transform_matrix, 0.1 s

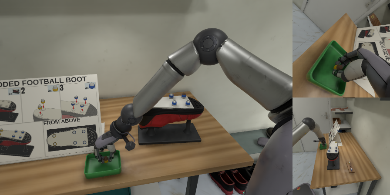R 527 90 27, 0 0 -100, 68 74 0, 10, tips 13 27 104, 20 50 105, 5 50 105, -8 36 47. Base. Camera 101 304 510, 64 -61 -47, -70 -72 0
matrix: -0.735 0.678 0.000 0.527 0.678 0.735 -0.001 0.090 0.000 -0.001 -1.000 0.027; gripper: 0.010; thumb: 0.013 0.027 0.104; index: 0.020 0.050 0.105; middle: 0.005 0.050 0.105; ring: -0.008 0.036 0.047
base: 0.000 0.000 0.000

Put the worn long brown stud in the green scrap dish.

matrix: -0.735 0.679 0.001 0.527 0.679 0.735 -0.001 0.090 -0.002 0.000 -1.000 0.021; gripper: 0.000; thumb: 0.014 0.037 0.101; index: 0.019 0.045 0.104; middle: 0.005 0.045 0.103; ring: -0.008 0.035 0.047
